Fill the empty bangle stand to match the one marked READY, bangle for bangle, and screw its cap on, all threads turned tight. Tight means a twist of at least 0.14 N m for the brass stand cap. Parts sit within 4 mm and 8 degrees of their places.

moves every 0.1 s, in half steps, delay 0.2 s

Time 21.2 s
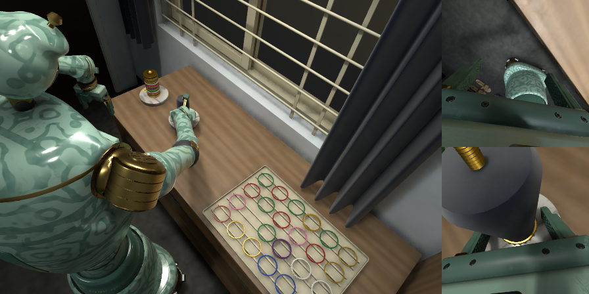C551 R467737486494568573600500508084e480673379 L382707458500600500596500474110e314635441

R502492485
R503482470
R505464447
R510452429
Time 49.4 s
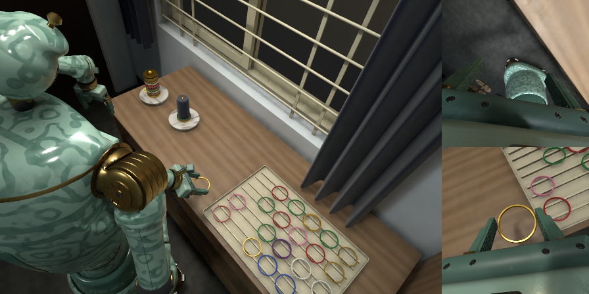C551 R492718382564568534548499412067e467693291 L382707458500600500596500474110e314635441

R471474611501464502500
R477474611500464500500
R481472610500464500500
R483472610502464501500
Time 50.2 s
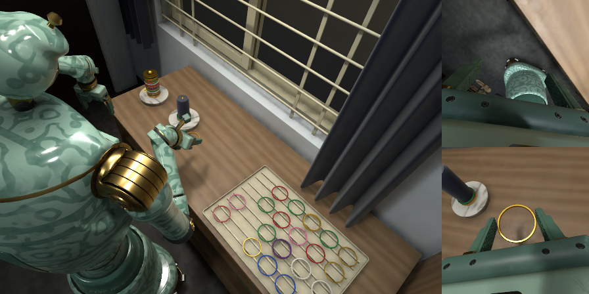C551 R482708427540568561584499445067e477698329 L382707458500600500596500474110e314635441

R479474609501464502500
R478476607502464501500
R474482608502464501500
R470486607500464500500
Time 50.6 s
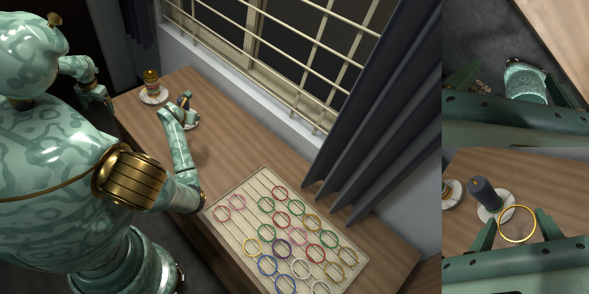C551 R477702454520569570596500472067e485691349 L382707458500600500596500474110e314635441

R465490602500466500500
R463494595502468501500
R471498570502476501500
R483498544502484501500
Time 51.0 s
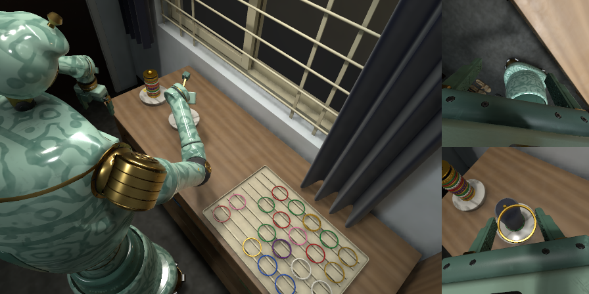C551 R471700477502569572600499498067e489680367 L382707458500600500596500474110e314635441

R491498521
hold
R500498500500500500500
hold
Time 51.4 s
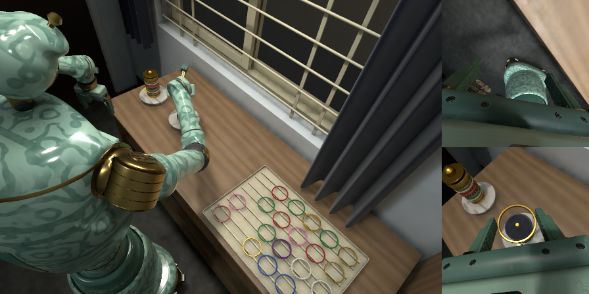C551 R467700485494568573600500508067e488673376 L382707458500600500596500474110e314635441

R500500500
R500510500e491506498
R500520500
R498526501
R498528501
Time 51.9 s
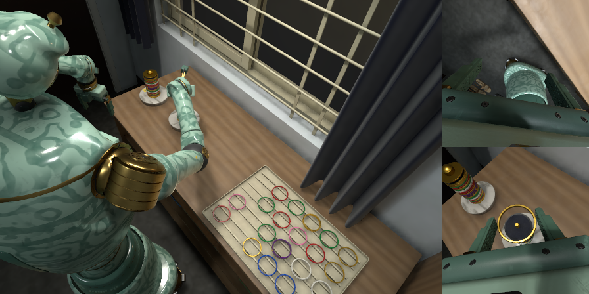C551 R467702486494568573600500508067e487673376 L382707458500600500596500474110e314635441

R499524498
R501520498
R501524498
R500534500
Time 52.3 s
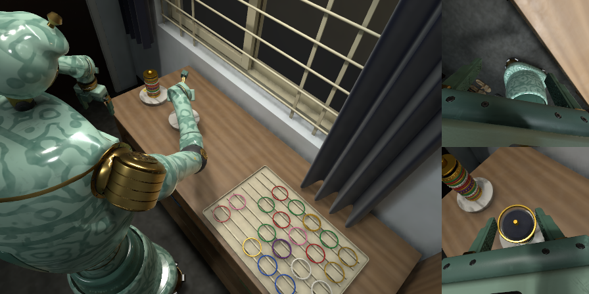C551 R467707486494568573600500508067e486674375 L382707458500600500596500474110e314635441

R500552500
R499568498
R499576498
R499570498
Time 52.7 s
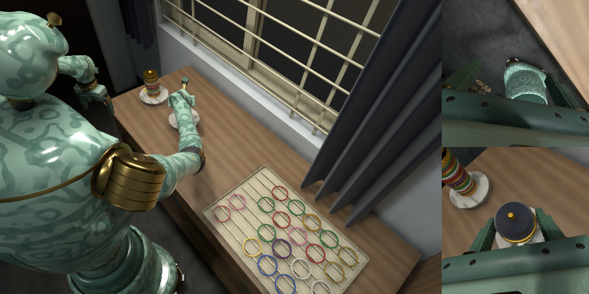C551 R467717486494568573600500508067e485675375 L382707458500600500596500474110e314635441

R499552498
R500532500500500500515e496494509
R499514498e502494508
R501504498
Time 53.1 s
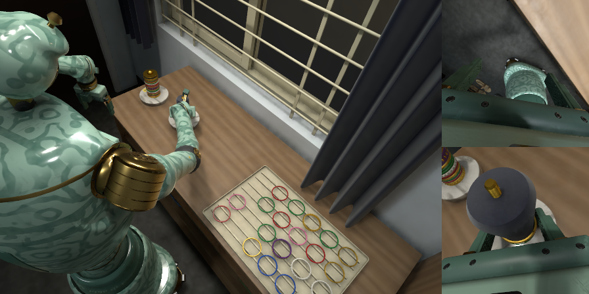C551 R467731486494568573600500508070e481675376 L382707458500600500596500474110e314635441

hold
R499498498
R501490487
R503480472
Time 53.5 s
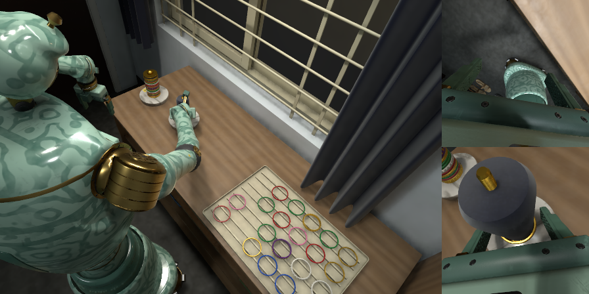C551 R467732485494568573600500508082e481675377 L382707458500600500596500474110e314635441

R507466447
R510452427
R523450422500508500500
R535452427500518500500
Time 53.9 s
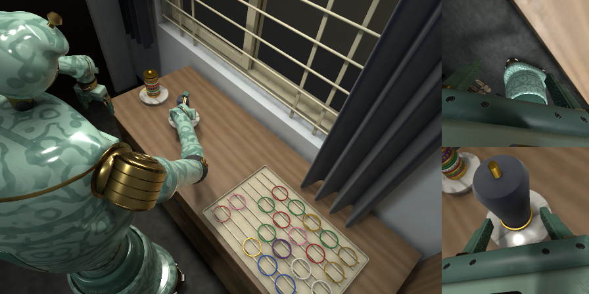C551 R468726477494568573600500508082e487679369 L382707458500600500596500474110e314635441

R542454433500528500500e511528439
R548458438500534500500e498528447
R552460439500536500500e492524454
R552460437500538500500
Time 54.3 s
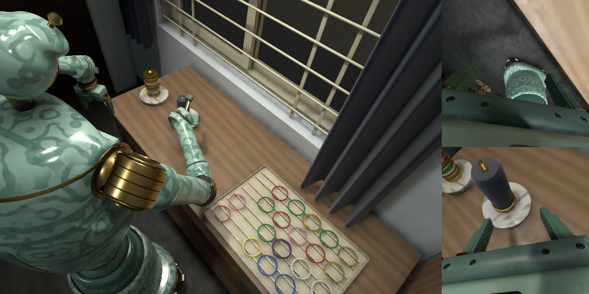C551 R475716461506568573600500492082e494686354 L382707458500600500596500474110e314635441

R551464435500538500500
R550470431498538501500
R547478428498538499500
R544486424499538498500
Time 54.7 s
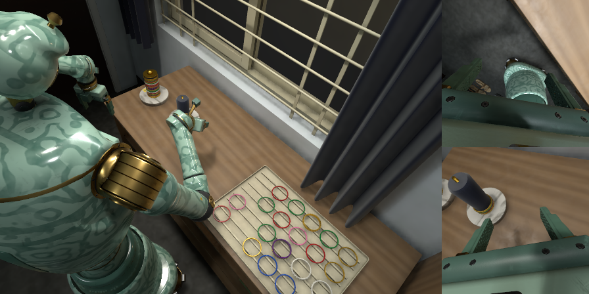C551 R485708449522568570595501469082e492690344 L382707458500600500596500474110e314635441

R541494421500538500500
R538504418500538500500
R532512417499538498500
R528520418498538499500
